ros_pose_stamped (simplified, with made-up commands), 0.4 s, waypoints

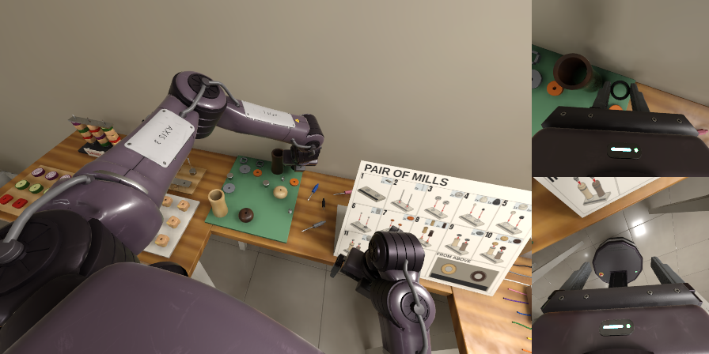R 371 -57 90, 0 0 -100, 0 -100 0, 110. L 676 272 69, 47 30 -83, 53 -85 0, 35. Base. Head 33 49. Camera 122 44 677, 54 36 -76, 55 -84 0
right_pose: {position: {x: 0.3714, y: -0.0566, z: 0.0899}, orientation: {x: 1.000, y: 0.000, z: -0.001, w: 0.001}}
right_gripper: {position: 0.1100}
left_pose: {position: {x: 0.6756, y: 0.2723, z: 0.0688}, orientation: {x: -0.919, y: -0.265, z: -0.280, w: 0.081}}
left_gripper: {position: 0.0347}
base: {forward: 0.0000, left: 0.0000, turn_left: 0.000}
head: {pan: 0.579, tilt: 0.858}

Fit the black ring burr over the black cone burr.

right_pose: {position: {x: 0.3709, y: -0.0565, z: 0.0901}, orientation: {x: 1.000, y: 0.000, z: -0.001, w: 0.000}}
left_pose: {position: {x: 0.6661, y: 0.2595, z: 0.1649}, orientation: {x: -0.919, y: -0.265, z: -0.280, w: 0.082}}
left_gripper: {position: 0.0303}
base: {forward: 0.0002, left: 0.0001, turn_left: 0.000}
head: {pan: 0.571, tilt: 0.861}
